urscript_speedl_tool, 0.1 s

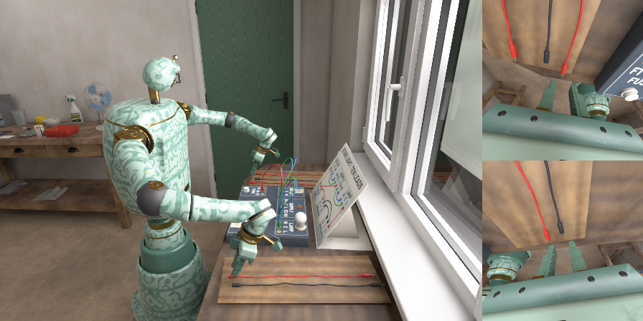R -60 638 707, -40 92 0, 1 1 -100, 25. L 21 634 1425, -40 91 8, -20 -1 -98, 26. Base. Camera 717, -2 37 93, 100 7 0

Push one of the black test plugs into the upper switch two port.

speedl(in_tool([0.041, 0.004, 0.065, 0.01, -0.43, 0.05]), a=5) # right
rq_move(196) # right
speedl(in_tool([0.030, 0.000, 0.069, 0.03, -0.41, 0.03]), a=5) # left
rq_move(195) # left
set_base([0.000, 0.000, 0.00])
